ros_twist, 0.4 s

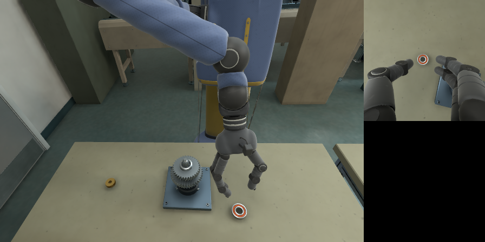R 824 27 123, 43 15 -89, 30 -95 -2, 53, tips 0 -39 177, 15 37 178, -15 37 178. Base. Camera 1139 -41 649, -72 -19 -67, -19 98 -7

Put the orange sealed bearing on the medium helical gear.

twist: {linear: {x: 0.002, y: 0.013, z: -0.078}, angular: {x: 0.04, y: -0.09, z: -0.01}}
gripper: {position: 0.055}
thumb: {thumb_x: 0.000, thumb_y: 0.000, thumb_z: 0.000}
index: {index_x: 0.000, index_y: 0.000, index_z: 0.000}
middle: {middle_x: 0.000, middle_y: 0.000, middle_z: 0.000}
cmd_vel: {linear: {x: 0.000, y: 0.000}, angular: {z: 0.000}}
